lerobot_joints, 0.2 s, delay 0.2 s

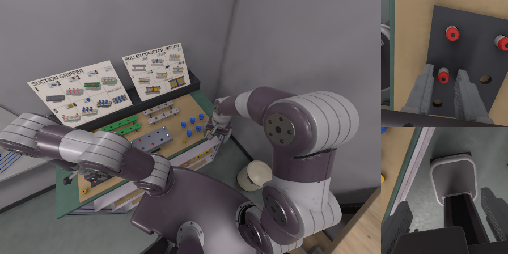R joints -38 19 9 110 0 43 38, 347 36 1062, 0 0 -100, 0 -100 0, 94. L joints 103 34 28 100 1 18 -142, -21 541 891, 0 0 -100, 61 79 0, 30. Torso joints 764. Base. Camera 5 30 1628, 51 21 -83, 38 -92 0
{"right_j1.pos": -37.8, "right_j2.pos": 18.6, "right_j3.pos": 9.3, "right_j4.pos": 109.6, "right_j5.pos": 0.0, "right_j6.pos": 42.5, "right_j7.pos": 37.8, "right_grip.pos": 100, "left_j1.pos": 103.1, "left_j2.pos": 33.8, "left_j3.pos": 28.3, "left_j4.pos": 100.2, "left_j5.pos": 0.6, "left_j6.pos": 17.7, "left_j7.pos": -141.6, "left_grip.pos": 32, "t1.pos": 764.2, "forward.pos": 0.0, "left.pos": 0.0, "turn_left.pos": 0.0}

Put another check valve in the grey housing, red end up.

{"right_j1.pos": -37.9, "right_j2.pos": 18.6, "right_j3.pos": 9.3, "right_j4.pos": 109.6, "right_j5.pos": 0.0, "right_j6.pos": 42.6, "right_j7.pos": 37.8, "right_grip.pos": 100, "left_j1.pos": 103.2, "left_j2.pos": 33.8, "left_j3.pos": 28.2, "left_j4.pos": 100.2, "left_j5.pos": 0.5, "left_j6.pos": 17.9, "left_j7.pos": -141.7, "left_grip.pos": 0, "t1.pos": 764.2, "forward.pos": 0.0, "left.pos": 0.0, "turn_left.pos": 0.0}
